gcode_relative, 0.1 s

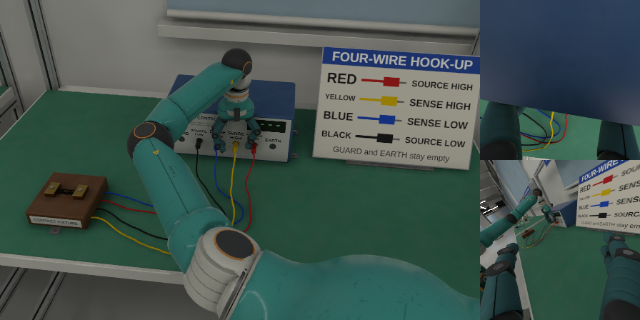R 457 -238 179, 41 91 -9, 84 -41 -37, 126, tips 0 -75 146, 12 74 147, -12 74 147. L 614 345 71, 3 1 -100, 30 -95 0, 51, tips 0 34 146, 12 -33 147, -12 -34 147. Base. Camera -344 114 768, 78 18 -60, 24 -97 2

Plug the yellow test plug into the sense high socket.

T2 G91 G1 X-8.1 Y0.4 Z11.2 A0.5 B-2.0 C-1.0 S50.3
T2 M100 (middle) 0.0 1.3 0.0
